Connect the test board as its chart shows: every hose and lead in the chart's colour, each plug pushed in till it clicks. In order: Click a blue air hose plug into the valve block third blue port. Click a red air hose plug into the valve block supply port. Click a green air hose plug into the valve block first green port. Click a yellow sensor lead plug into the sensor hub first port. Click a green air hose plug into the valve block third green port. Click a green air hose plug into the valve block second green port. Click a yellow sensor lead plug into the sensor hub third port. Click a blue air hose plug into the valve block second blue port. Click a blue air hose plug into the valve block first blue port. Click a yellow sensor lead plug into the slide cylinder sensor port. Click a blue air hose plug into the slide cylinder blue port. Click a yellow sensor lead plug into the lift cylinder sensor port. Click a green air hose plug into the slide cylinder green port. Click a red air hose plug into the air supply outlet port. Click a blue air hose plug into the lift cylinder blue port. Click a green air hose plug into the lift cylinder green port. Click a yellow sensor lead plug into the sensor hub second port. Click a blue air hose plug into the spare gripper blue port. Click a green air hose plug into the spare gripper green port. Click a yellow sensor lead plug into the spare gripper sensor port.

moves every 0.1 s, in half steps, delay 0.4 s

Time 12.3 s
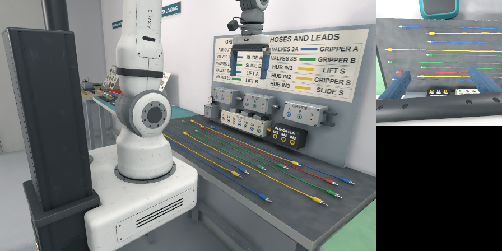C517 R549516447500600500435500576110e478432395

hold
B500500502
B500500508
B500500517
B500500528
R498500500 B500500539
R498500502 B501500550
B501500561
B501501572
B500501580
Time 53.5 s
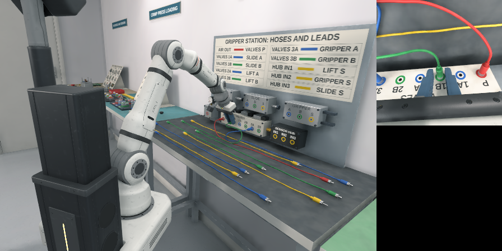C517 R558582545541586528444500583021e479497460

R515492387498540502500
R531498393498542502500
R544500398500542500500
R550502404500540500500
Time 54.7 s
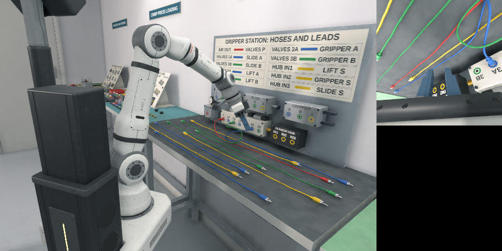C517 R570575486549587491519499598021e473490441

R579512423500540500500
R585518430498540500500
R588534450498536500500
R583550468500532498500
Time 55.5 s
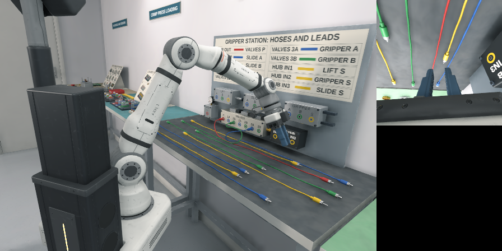C517 R601582456536587466569500573021e501502444

hold
hold
R500516502502504496500
R500530502504510494500
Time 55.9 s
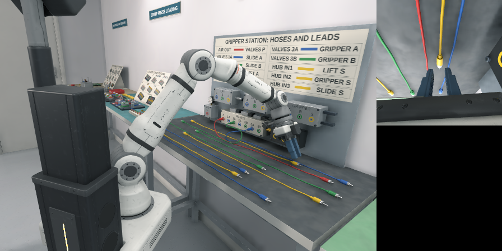C517 R607592454532587462576500565021e508507446

R500534502504508496500
R500526502502504498495
R502514500
hold
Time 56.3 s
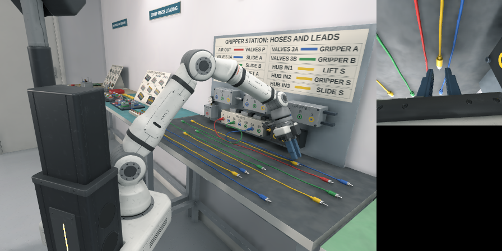C517 R607594454533587462578498563021e509508447

hold
hold
R502502500500500500484
hold
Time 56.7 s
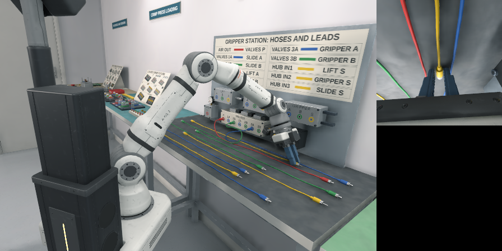C517 R607598454533587462580496560016e510509447

hold
hold
hold
hold
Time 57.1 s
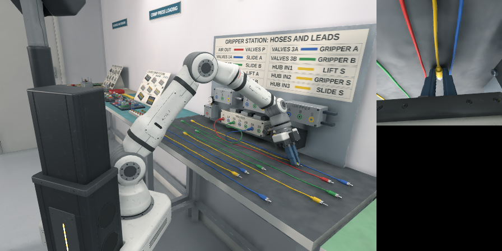C517 R607598454533587462580496560011e510509447

R498478500500494500500
R494454498500486500500
R486436497500476500500
R478438495500466500500
R472446495500462500500
R464456494500460500500
R460464500500460502500
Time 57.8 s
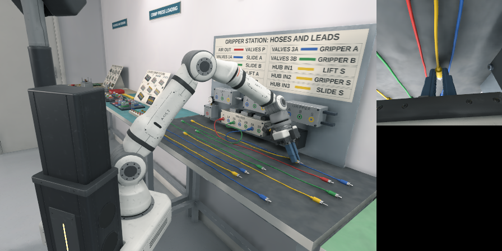C517 R606592454535587464575496566011e505505445

R458470506498460502500
R461476518498460500500
R461482526500460500500
R463486534500462502500
